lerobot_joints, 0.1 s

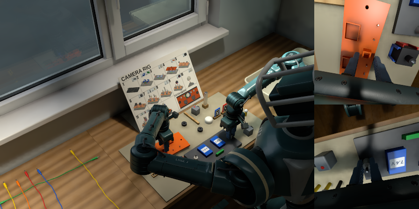R joints 96 34 -110 118 -94 73 -97, 372 -107 46, 1 0 -100, 0 100 0, 16. L joints 96 40 -106 93 96 -75 134, 497 187 73, 0 -5 -100, -99 12 -1, 36. Torso joints 300. Base. Camera -318 773 1188, 62 -43 -65, -61 -79 -5
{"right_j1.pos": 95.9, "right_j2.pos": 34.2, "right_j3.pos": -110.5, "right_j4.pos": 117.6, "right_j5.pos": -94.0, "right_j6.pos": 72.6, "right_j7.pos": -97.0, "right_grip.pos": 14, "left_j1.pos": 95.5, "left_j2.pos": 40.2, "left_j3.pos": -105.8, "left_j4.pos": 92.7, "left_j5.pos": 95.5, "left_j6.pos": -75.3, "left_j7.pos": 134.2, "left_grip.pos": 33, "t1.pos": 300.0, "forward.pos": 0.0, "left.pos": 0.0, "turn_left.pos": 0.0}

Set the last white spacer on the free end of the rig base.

{"right_j1.pos": 95.9, "right_j2.pos": 34.2, "right_j3.pos": -110.5, "right_j4.pos": 117.5, "right_j5.pos": -94.0, "right_j6.pos": 72.6, "right_j7.pos": -97.0, "right_grip.pos": 27, "left_j1.pos": 95.1, "left_j2.pos": 40.2, "left_j3.pos": -105.9, "left_j4.pos": 92.5, "left_j5.pos": 95.2, "left_j6.pos": -74.9, "left_j7.pos": 134.2, "left_grip.pos": 33, "t1.pos": 300.0, "forward.pos": -0.2, "left.pos": 0.2, "turn_left.pos": 0.0}
